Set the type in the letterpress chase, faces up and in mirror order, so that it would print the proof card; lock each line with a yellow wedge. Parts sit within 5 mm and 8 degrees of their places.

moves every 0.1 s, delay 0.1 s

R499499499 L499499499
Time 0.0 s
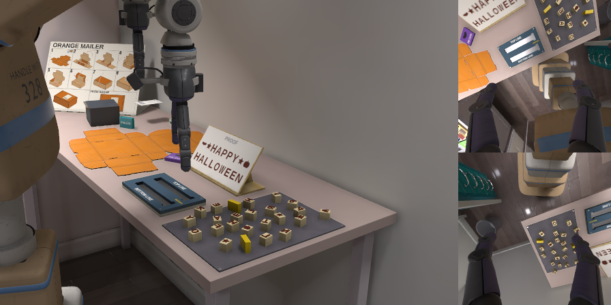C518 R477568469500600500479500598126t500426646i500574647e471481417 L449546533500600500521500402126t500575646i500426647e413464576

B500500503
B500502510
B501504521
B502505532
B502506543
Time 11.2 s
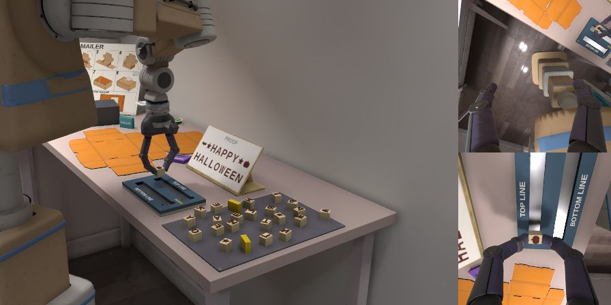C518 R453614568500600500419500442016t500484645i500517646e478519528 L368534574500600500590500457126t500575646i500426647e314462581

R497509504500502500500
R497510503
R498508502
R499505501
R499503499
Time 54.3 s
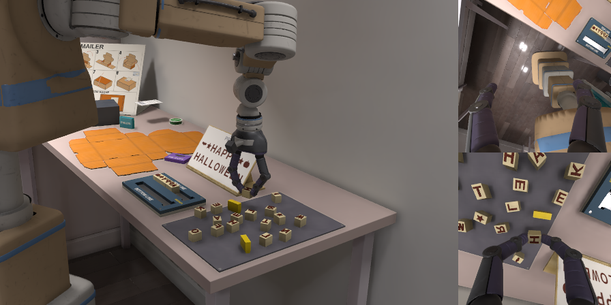C518 R508612535500600500416500554016t500483645i500516646e516517488 L368534574500600500590500457126t500575646i500426647e315462581

R453495514499462500500
R446497516499456500500
R443498517500453501500
R444500517500454501500e476499538
R449503515500458500500
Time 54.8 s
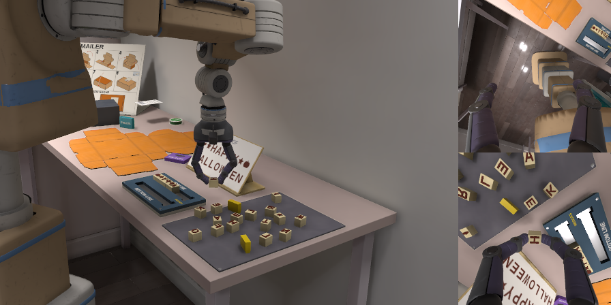C518 R484610542500600500401500485016t500483645i500516646e508517504 L368534574500600500590500457126t500575646i500426647e315462581

R457506512500464500500
R471507507500476501500
R484506504500487501500
hold
R498500500501499500500
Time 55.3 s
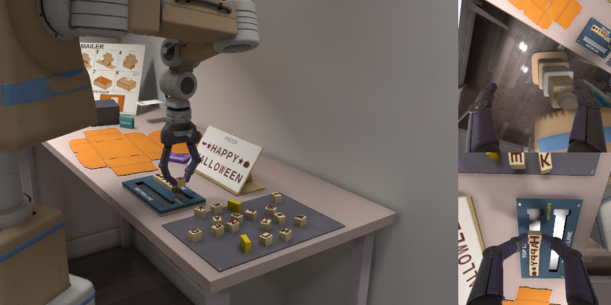C518 R468613547500600499418499443016t500483645i500516646e500519513 L368534574500600500590500456126t500575646i500426647e315462581

hold
hold
R500498499500500500500
hold
R500502500
R499508502
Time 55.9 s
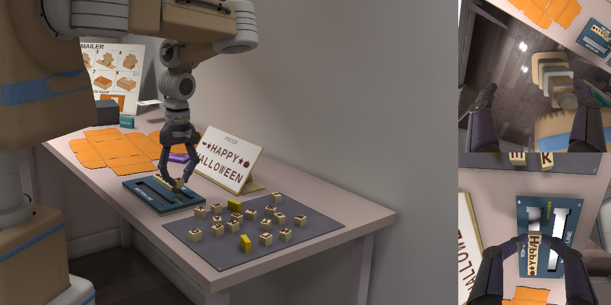C518 R468614548500600500418500442016t500483645i500516646e500519513 L368534574500600500590500457126t500575646i500426647e315462581

R498511503
R498510502
R498507501
R498505500
R499502499
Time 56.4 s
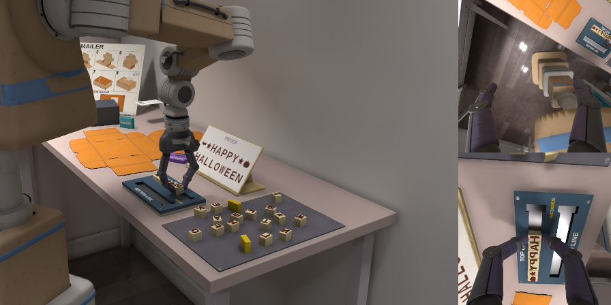C518 R467619549500600500418500442016t500483645i500516646e498522514 L368534574500600500590500457126t500575646i500426647e315462581

hold
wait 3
R501500498
hold
hold
R501500498
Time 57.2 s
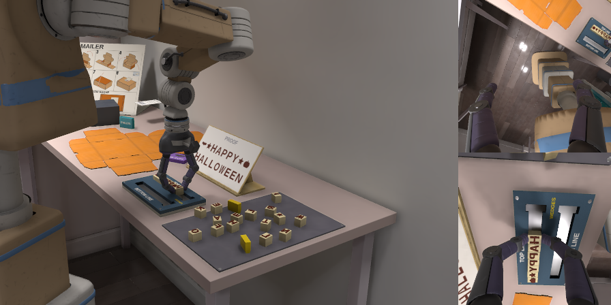C518 R467619549499600500418500442016t500483645i500516646e498523514 L368534574500600500590500457126t500575646i500426647e315462581

hold
Rt500518492i500472486
R500500499t500506498i500490497
Rt500499500i500501500
R499500499t500497500i500503500
R499499499t500496500i500504500
R500493499
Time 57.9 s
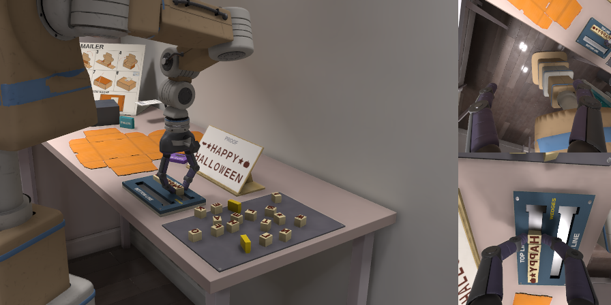C518 R467619549500600500418500442020t500481645i500518646e498523514 L368534574500600500590500456126t500575646i500426647e315462581

R500487499t500498500
R503483497i500503500
R508483494
R523486486500501500500t500499500
R538491477500502500500
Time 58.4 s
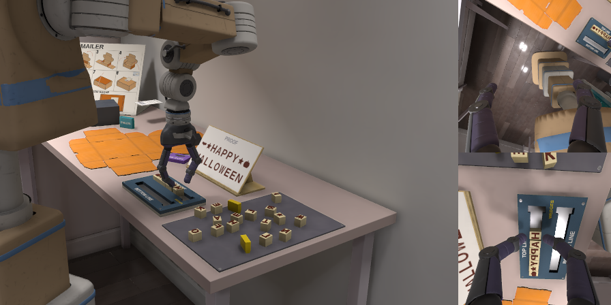C518 R469614548500600500418500442027t500478645i500522646e500519512 L368534574500600500590500457126t500575646i500426647e315462581

R552494469500503500500t500499501
R559495464500503500500e531488454
R561497462500503500500e526490453
R560498463500503500500
R561500462499503499500
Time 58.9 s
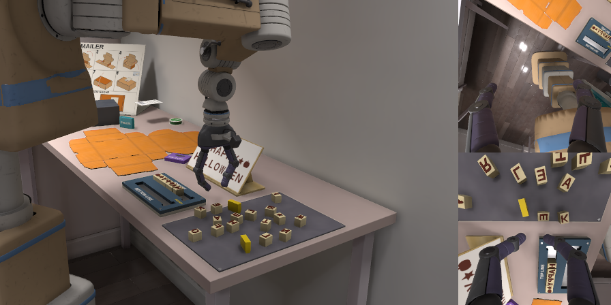C518 R494611533499600500416500446029t500477646i500522646e515514491 L368534574500600500590500456126t500575646i500426647e314462581

R561501463499503499500
R554505467500503499500
R545508472500503500500
R530508481
R515506490
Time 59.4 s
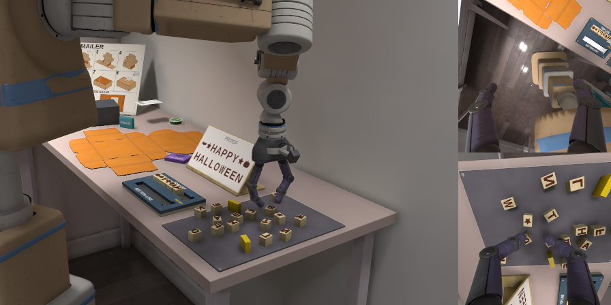C518 R525614515499600500413499451029t500477646i500522646e521514470 L368534574500600500590500457126t500575646i500426647e314462581

R505503496
hold
hold
hold
hold
hold
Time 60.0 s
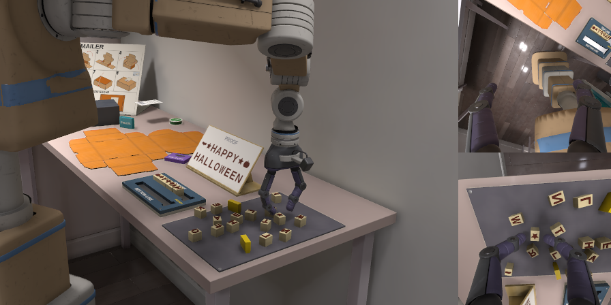C518 R528616513500600500413500451029t500477646i500522646e520514470 L368534574500600500590500457126t500575646i500426647e315462581

R497498501
hold
hold
hold
R498508500t500506500i500496501
R498516500
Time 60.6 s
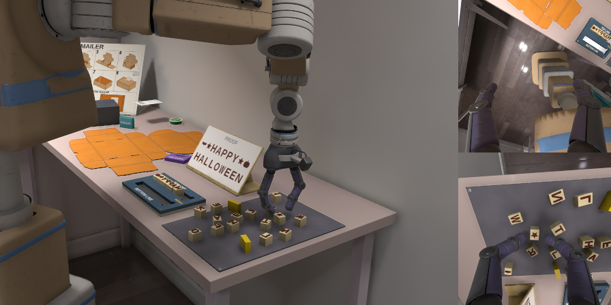C518 R527616514500600500413500451029t500477646i500522646e520514470 L368534574500600500590500457126t500575646i500426647e315462581

R498513500500501499500t500506500i500495500
Rt500506500i500494500
Rt500506500i500494500
Rt500506500i500494500
R500497499t500505498i500492497
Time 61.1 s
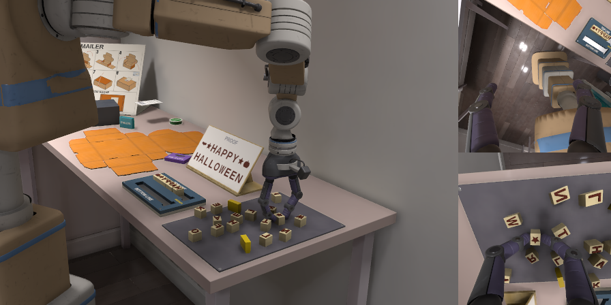C518 R527621514500600500412500452014t500486647i500517648e520517472 L368534574500600500590500457126t500575646i500426647e314462581

R503496498t500514493i500478489
R507496497t500523487i500466480
R508497496t500525486i500464478
R506500496t500525486i500464479
R502501498
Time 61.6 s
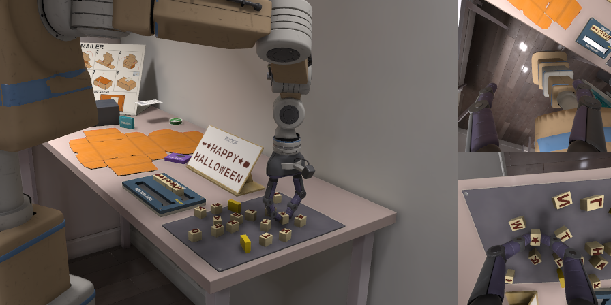C518 R530620513500600500412500452011t500488646i500515646e520517471 L368534574500600500590500457126t500575646i500426647e315462581

hold
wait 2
Rt500513494i500480491
Rt500499500i500499500
Rt500498500i500502500
R499496499t500496500i500504500
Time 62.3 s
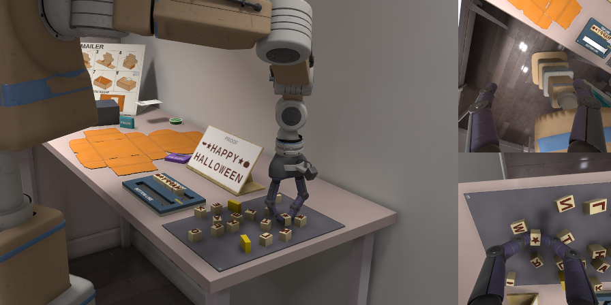C518 R531621513500600500412500452014t500485646i500516647e520517471 L368534574500600500590500457126t500575646i500426647e314462581

R498490499t500489500i500510500
R498484500500499500500t500487500i500511500
R499480500500497500500t500492500i500507500
R499481499500493500500i500502500
R498487499500483500500e501491501
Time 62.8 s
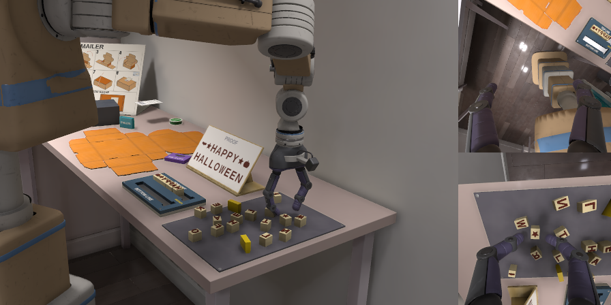C518 R531615513500600500414500449036t500474646i500526647e521514469 L368534574500600500590500456126t500575646i500426647e315462581

R499494499500472500500e500492503
R499498500500462500500
R499499499500456500500
R498498499499454500500
R498498499500454500500
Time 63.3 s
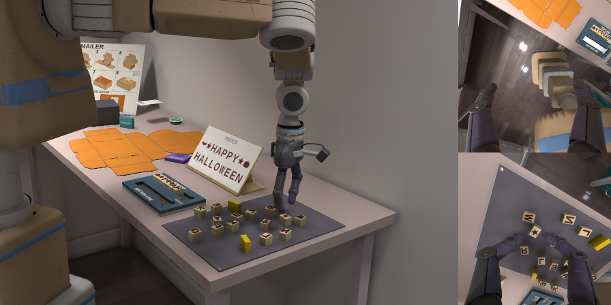C518 R531613513500600500456500410035t500474646i500526647e521511469 L368534574500600500590500457126t500575646i500426647e315462581

R499498500500453500500
R499499500500453500500
R499501499500458500500
R499503499500465500500
R499504499500476500500
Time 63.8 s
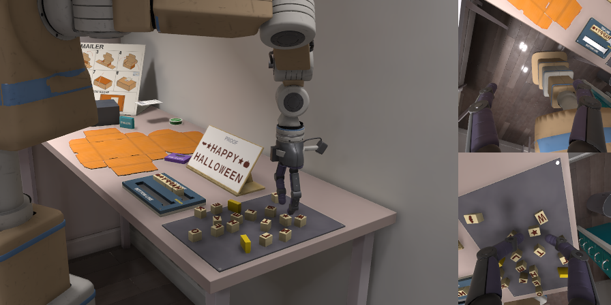C518 R531614513500600500533500405035t500474646i500526647e521510470 L368534574500600500590500457126t500575646i500426647e315462581

R498504499500487500500
R498503499
hold
hold
hold
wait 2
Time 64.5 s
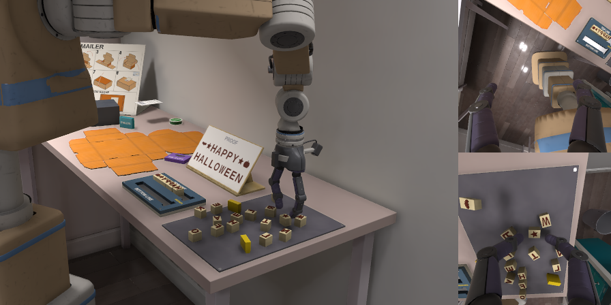C518 R531616513500600500548500412035t500474646i500526647e521511471 L368534574500600500590500457126t500575646i500426647e315462581

R499498499
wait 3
R499508499500498500500t500505500i500494500
R499516499500497500500
R499513499t500505500
Rt500505500i500494500
Rt500505500i500494500
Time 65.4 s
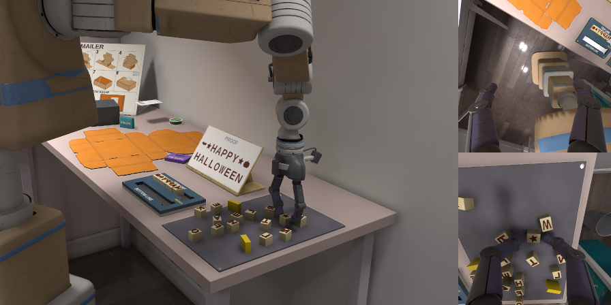C518 R531621512500600500550500414026t500479646i500521647e520513473 L368534574500600500590500457126t500575646i500426647e315462581

R498496500t500505500i500494500
R498489500t500504498i500493497
R498481500t500513494i500479490
R496476502500502499500t500522489i500467481
R489476504500506500500t500525488i500465480
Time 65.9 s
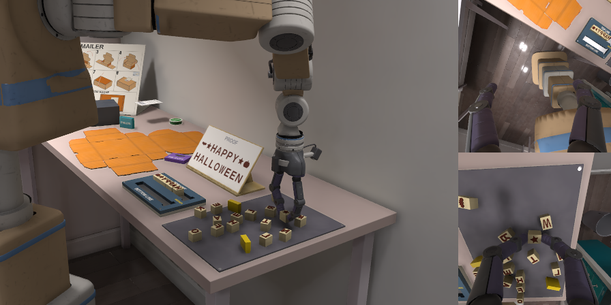C518 R530616513500600500550500414018t500482646i500516646e521510471 L368534574500600500590500457126t500575646i500426647e315462581

R475482511500516500500
R461490519500527500500
R448494526500536500500
R441495530500541500500
R438496531500544500500
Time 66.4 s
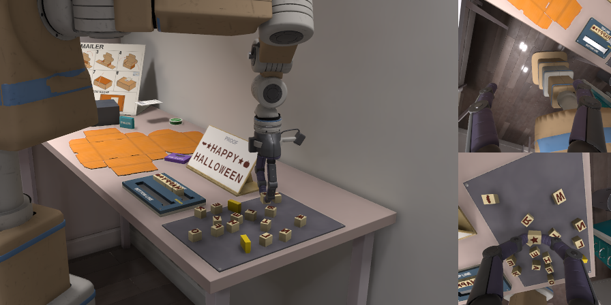C518 R516610520501600500518500402016t500483645i500516646e520510475 L368534574500600500590500457126t500575646i500426647e315462581

R436498532500545501500
R438501530500544501500
R438502531500544500500e475511550
R443505528500541500500e471512548
R453507523500534500500
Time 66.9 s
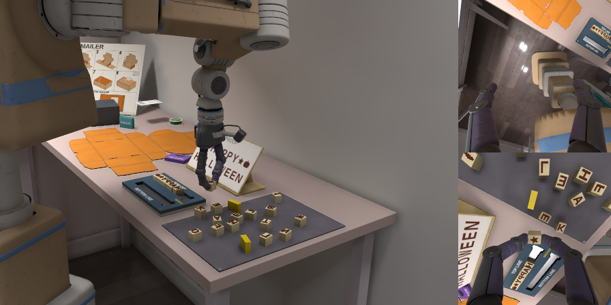C518 R485610536500600500445500417016t500483645i500516646e512515498 L368534574500600500590500456126t500575646i500426647e315462581

R468508515501524501500
R482506507501513501500
R494503502501506500500
R498500500500502500500
hold
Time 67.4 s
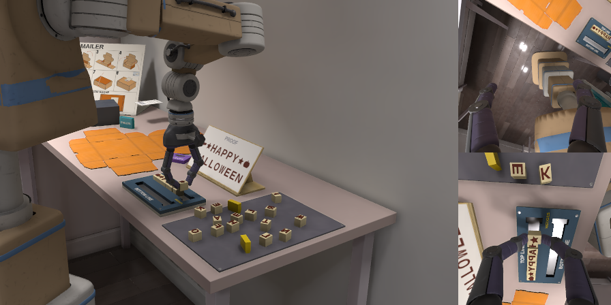C518 R470614543500600500419500442016t500483645i500516646e503520509 L368534574500600500590500456126t500575646i500426647e315462581

hold
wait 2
R501499499
hold
R501499499
hold
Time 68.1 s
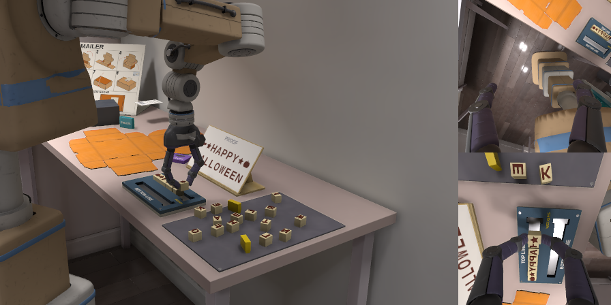C518 R471614544500600500419500442016t500483645i500516646e503520509 L368534574500600500590500457126t500575646i500426647e314462581

hold
hold
R497505502
R496510504
R496511504
R497508502
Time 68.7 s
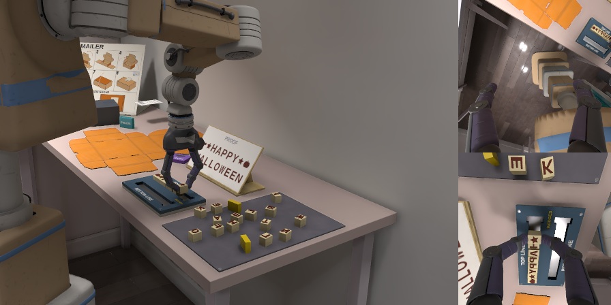C518 R470617545500600500418500442016t500483645i500516646e502522510 L368534574500600500590500457126t500575646i500426647e315462581

R498505501
R499503500
hold
R499500499
hold
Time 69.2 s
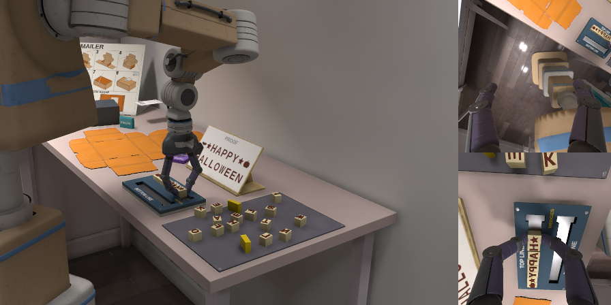C518 R469619546500600500418500442016t500483645i500516646e500524511 L368534574500600500590500456126t500575646i500426647e315462581

hold
Rt500518492i500475488
R499499500t500505498i500492497
Rt500499500i500501500
R499498500t500497500i500503500
R499493499t500495500i500506500
R500487499500501500500t500492500i500508500
R503483498500504500500t500494500
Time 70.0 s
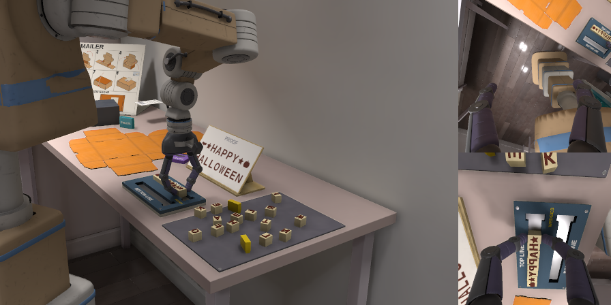C518 R469618546500600500419500442026t500478645i500520646e501522511 L368534574500600500590500457126t500575646i500426647e315462581

R509482497500508500500i500504500
R522487495500520500500
R537492493500533500500
R549495491500544500500
R558495491500551499500
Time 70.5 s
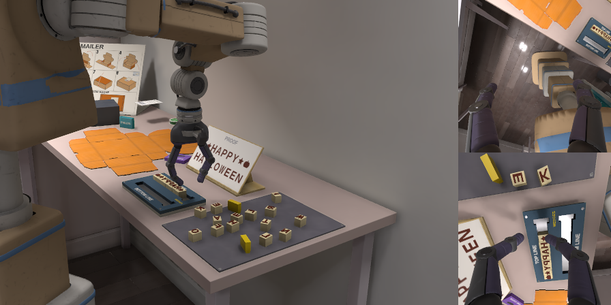C518 R477612545500600500406500466036t500474645i500526646e506520506 L368534574500600500590500456126t500575646i500426647e314462581

R560497492500553499500
R560498493500554500500e511498481
R560500495501554500500e508498486
R560501499501553499500
R553504502500548499500
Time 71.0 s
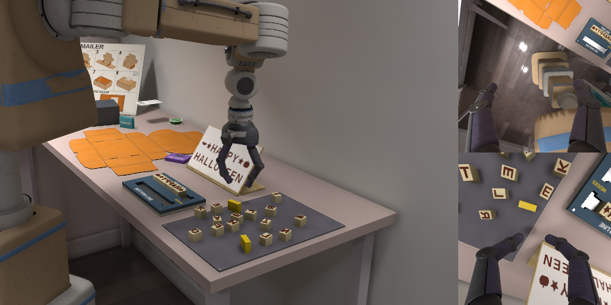C518 R508611541499600500416499555036t500474645i500526646e513519493 L368534574500600500590500457126t500575646i500426647e314462581

R545507504500542499500
R529508505500528499500
R515506504500515499500
R504502501
R500500500
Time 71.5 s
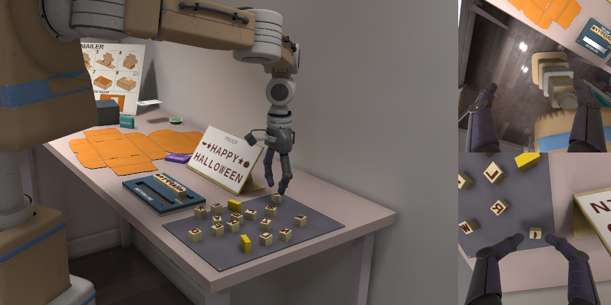C518 R528615543499600500463500593036t500474645i500526646e510522498 L368534574500600500590500457126t500575646i500426647e314462581

hold
hold
R498498499
hold
R498503499t500504501i500496501
R498513500
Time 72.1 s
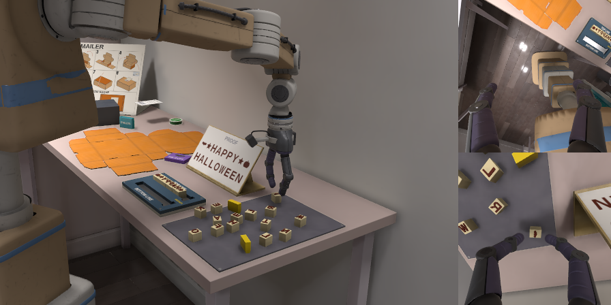C518 R528616543500600500464500593035t500474646i500525646e510523499 L368534574500600500590500457126t500575646i500426647e314462581

R498515500501500499500t500504500i500496500
R498508500t500505500i500494500
Rt500506500i500494500
hold
R498493498t500505500i500494500
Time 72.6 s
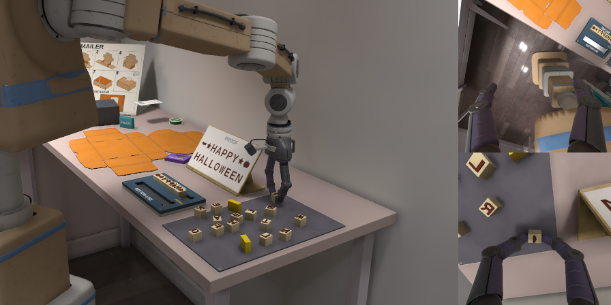C518 R528621544501600501464500593021t500481646i500519647e508525500 L368534574500600500590500457126t500575646i500426647e314462581

R498485498t500505498i500491497
R497478498500499500500t500515493i500477489
R494475498500496500500t500523488i500465480
R484479495499486500500t500525487i500464479
R471486492499473500500t500525487
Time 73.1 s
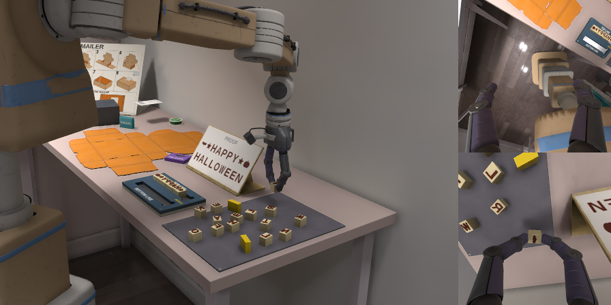C518 R527613544501600501460500592017t500483646i500516646e511521497 L368534574500600500590500457126t500575646i500426647e314462581

R458493490499461500500
R449495490500453501500e504494494
R443496492500447501500t500524488
R441498494499446501500
R441500497499446500500
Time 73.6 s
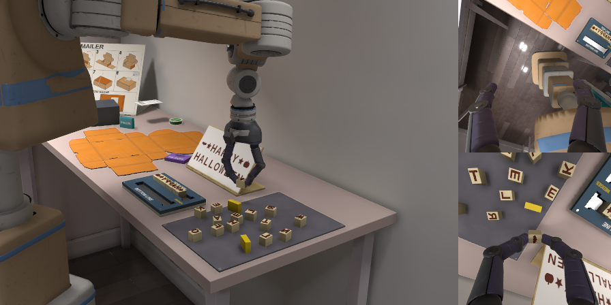C518 R504610539501600501408500539016t500484645i500517646e514518491 L368534574500600500590500457126t500575646i500426647e315462581

R441501500499446500500
R445502502500449501500e484495530
R451505503499454501500e481495532
R464506502499466500500e484499524
R477507501500480500500
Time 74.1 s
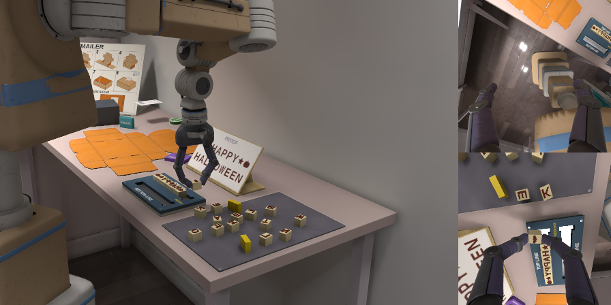C518 R477612540501600500412501453016t500484645i500516646e508517503 L368534574500600500590500456126t500575646i500426647e315462581

R489505500500491501500
R497502500500497501500 L500499498
hold
R500498499
hold
R499501500
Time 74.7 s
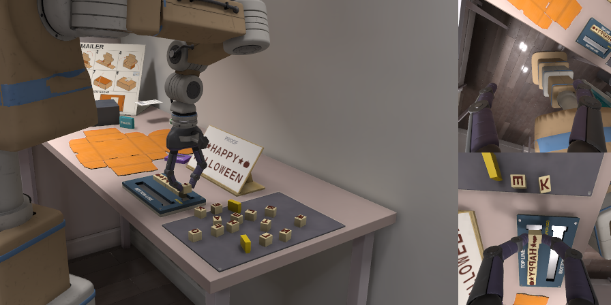C518 R473614540500600500419500442016t500484645i500516646e505518507 L368534574500600500590500457126t500575646i500426647e315462581

R498507503500501500500
R498510504
R498510504
R498507502
R498505500
